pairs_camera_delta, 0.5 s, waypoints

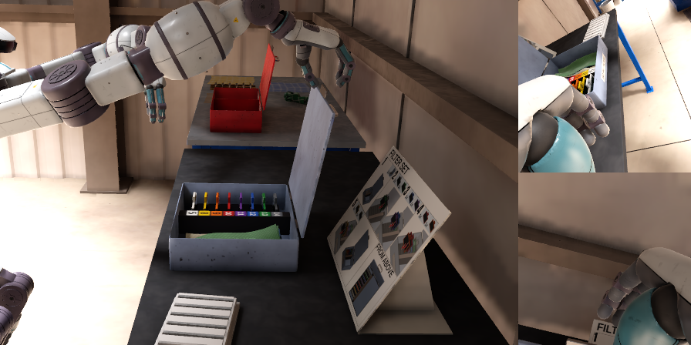R 161 -226 1399, 22 76 61, 97 -15 -17, 39, tips 21 29 153, 30 88 155, 6 89 154. L -341 -189 1876, -4 94 33, -36 -33 88, 69, tips 21 -13 153, 30 -103 154, 6 -103 154. Base. Camera 1535, 3 -94 -34

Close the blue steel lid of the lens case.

R: position x=-2 y=+23 z=+9 rotation rx=-0.1 ry=+0.0 rz=+0.0 grip=-8 thumb thumb_x=+0 thumb_y=+6 thumb_z=-1 index index_x=+0 index_y=-5 index_z=-1 middle middle_x=+0 middle_y=-4 middle_z=-1 | L: position x=+0 y=+0 z=+0 grip=+1 thumb thumb_x=+0 thumb_y=+0 thumb_z=+0 index index_x=+0 index_y=+0 index_z=+0 middle middle_x=+0 middle_y=+0 middle_z=+0 | base forward=+0 left=+0 turn_left=+0.0
